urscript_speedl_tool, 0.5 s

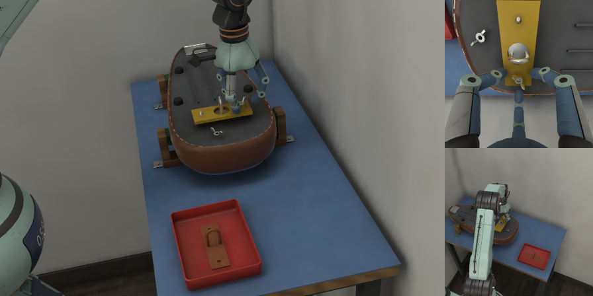R -19 617 1066, 1 100 0, 33 0 94, 45, tips 0 -31 147, 26 15 147, -26 15 146. Base. Camera 767, -5 57 82, 100 10 0

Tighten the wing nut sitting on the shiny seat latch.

speedl(in_tool([-0.001, 0.000, 0.000, 0.00, 0.00, -0.51]), a=5)
rq_move(191)
set_thumb([0.000, 0.007, -0.001])
set_index([-0.010, -0.007, -0.001])
set_middle([0.008, -0.005, 0.000])
set_base([0.000, 0.000, 0.000])
